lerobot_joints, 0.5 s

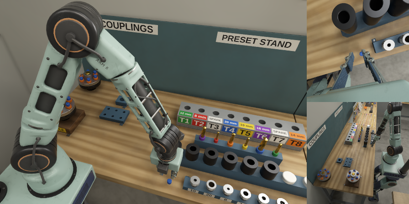R joints 56 25 -16 131 43 27 -105, 208 -340 58, 21 0 -98, -7 -100 -1, 32. Torso joints 405. Base. Camera -225 -414 797, 72 21 -66, 28 -96 -1
{"j1.pos": 55.7, "j2.pos": 25.1, "j3.pos": -16.5, "j4.pos": 130.5, "j5.pos": 42.6, "j6.pos": 27.4, "j7.pos": -104.7, "grip.pos": 23, "t1.pos": 405.0, "forward.pos": 0.0, "left.pos": 0.0, "turn_left.pos": 0.0}

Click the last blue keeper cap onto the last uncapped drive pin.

{"j1.pos": 59.8, "j2.pos": 27.7, "j3.pos": -14.3, "j4.pos": 129.7, "j5.pos": 45.2, "j6.pos": 25.8, "j7.pos": -110.0, "grip.pos": 23, "t1.pos": 405.0, "forward.pos": 0.1, "left.pos": 0.1, "turn_left.pos": 0.0}
